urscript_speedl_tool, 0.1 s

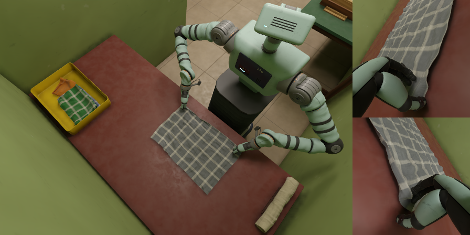R 67 1162 603, 0 100 0, -23 0 -97, 34, tips 13 16 104, 17 63 105, 3 62 105. L 375 1165 309, 0 100 -1, 96 0 29, 34, tips 13 -16 104, 18 -63 105, 4 -63 105. Base. Camera 1178, 1 91 40, 100 -1 0

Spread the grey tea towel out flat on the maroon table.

speedl(in_tool([0.002, -0.027, 0.000, 0.00, 0.00, 0.00]), a=5) # right
rq_move(150) # right
set_thumb([0.000, 0.000, 0.000]) # right
set_index([0.000, 0.000, 0.000]) # right
set_middle([0.000, 0.000, 0.000]) # right
speedl(in_tool([0.001, 0.022, 0.001, 0.00, 0.00, 0.00]), a=5) # left
rq_move(146) # left
set_thumb([0.000, 0.000, 0.000]) # left
set_index([0.000, 0.000, 0.000]) # left
set_middle([0.000, 0.000, 0.000]) # left
set_base([0.000, 0.000, 0.00])
